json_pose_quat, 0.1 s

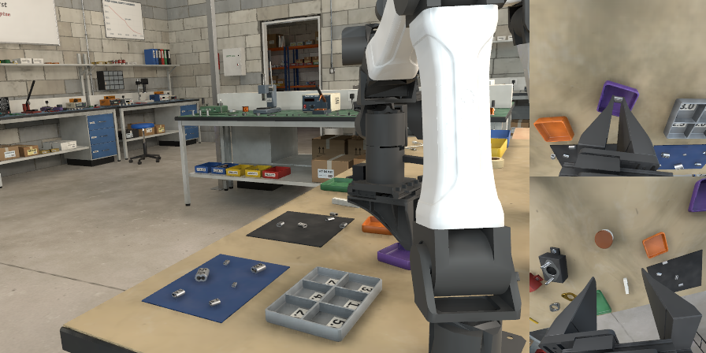R 299 -146 160, 0 -3 -100, 0 100 -3, 75. L 206 72 32, -2 1 -100, 3 100 1, 13. Camera -54 705 280, 64 -74 -21, -76 -65 -5
{"right": {"position": [0.299, -0.146, 0.160], "rotation": [0.001, 0.002, 1.000, -0.015], "gripper": 0.075}, "left": {"position": [0.206, 0.072, 0.032], "rotation": [0.008, -0.015, -1.000, -0.007], "gripper": 0.013}}

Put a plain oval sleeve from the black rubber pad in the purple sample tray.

{"left": {"position": [0.206, 0.069, 0.025], "rotation": [0.002, -0.013, -1.000, 0.000], "gripper": 0.008}}
